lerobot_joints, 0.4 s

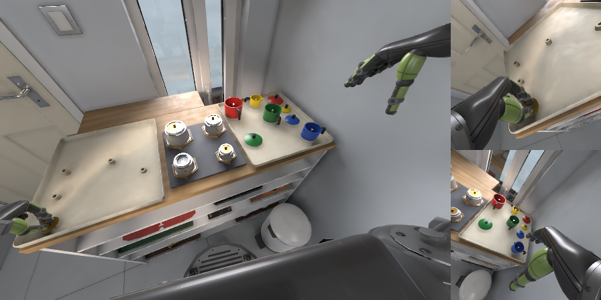R joints 43 94 1 116 97 -95 26, 342 -409 314, 0 0 -100, 100 0 0, 96, tips 15 -12 123, 21 106 124, 4 106 125, -13 107 122, -28 104 102. L joints 85 115 -102 128 59 -42 38, 311 473 31, 2 -1 -100, -98 -21 -2, 1, tips 15 -38 124, 24 -52 125, 6 -55 125, -10 -40 63, -21 -40 57. Torso joints 405. Base. Camera 94 -15 500, 62 -13 -77, -20 -98 0
{"right_j1.pos": 43.4, "right_j2.pos": 94.0, "right_j3.pos": 1.2, "right_j4.pos": 116.2, "right_j5.pos": 97.0, "right_j6.pos": -95.1, "right_j7.pos": 26.3, "right_grip.pos": 100, "right_thumb_x.pos": 14.9, "right_thumb_y.pos": -12.0, "right_thumb_z.pos": 123.1, "right_index_x.pos": 21.1, "right_index_y.pos": 105.6, "right_index_z.pos": 124.2, "right_middle_x.pos": 3.9, "right_middle_y.pos": 106.3, "right_middle_z.pos": 125.3, "right_ring_x.pos": -12.6, "right_ring_y.pos": 106.7, "right_ring_z.pos": 121.6, "right_little_x.pos": -28.2, "right_little_y.pos": 104.4, "right_little_z.pos": 102.2, "left_j1.pos": 85.3, "left_j2.pos": 115.2, "left_j3.pos": -102.1, "left_j4.pos": 127.8, "left_j5.pos": 59.5, "left_j6.pos": -42.4, "left_j7.pos": 37.6, "left_grip.pos": 1, "left_thumb_x.pos": 15.4, "left_thumb_y.pos": -37.8, "left_thumb_z.pos": 123.8, "left_index_x.pos": 23.8, "left_index_y.pos": -52.0, "left_index_z.pos": 125.2, "left_middle_x.pos": 6.3, "left_middle_y.pos": -54.9, "left_middle_z.pos": 125.2, "left_ring_x.pos": -9.7, "left_ring_y.pos": -40.0, "left_ring_z.pos": 63.2, "left_little_x.pos": -21.2, "left_little_y.pos": -39.5, "left_little_z.pos": 56.7, "t1.pos": 405.5, "forward.pos": 0.0, "left.pos": 0.0, "turn_left.pos": 0.0}

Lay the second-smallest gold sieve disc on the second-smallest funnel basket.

{"right_j1.pos": 42.6, "right_j2.pos": 94.3, "right_j3.pos": 1.8, "right_j4.pos": 116.1, "right_j5.pos": 97.2, "right_j6.pos": -94.7, "right_j7.pos": 26.3, "right_grip.pos": 100, "right_thumb_x.pos": 14.9, "right_thumb_y.pos": -12.0, "right_thumb_z.pos": 123.1, "right_index_x.pos": 21.1, "right_index_y.pos": 105.6, "right_index_z.pos": 124.3, "right_middle_x.pos": 3.9, "right_middle_y.pos": 106.3, "right_middle_z.pos": 125.3, "right_ring_x.pos": -12.6, "right_ring_y.pos": 106.7, "right_ring_z.pos": 121.6, "right_little_x.pos": -28.2, "right_little_y.pos": 104.3, "right_little_z.pos": 102.2, "left_j1.pos": 87.8, "left_j2.pos": 109.6, "left_j3.pos": -96.2, "left_j4.pos": 133.9, "left_j5.pos": 61.4, "left_j6.pos": -52.4, "left_j7.pos": 41.6, "left_grip.pos": 0, "left_thumb_x.pos": 16.2, "left_thumb_y.pos": -44.9, "left_thumb_z.pos": 121.6, "left_index_x.pos": 22.6, "left_index_y.pos": -48.1, "left_index_z.pos": 123.5, "left_middle_x.pos": 6.1, "left_middle_y.pos": -50.0, "left_middle_z.pos": 123.2, "left_ring_x.pos": -9.7, "left_ring_y.pos": -39.9, "left_ring_z.pos": 58.4, "left_little_x.pos": -20.8, "left_little_y.pos": -39.8, "left_little_z.pos": 53.4, "t1.pos": 405.1, "forward.pos": 0.0, "left.pos": 0.0, "turn_left.pos": 0.0}
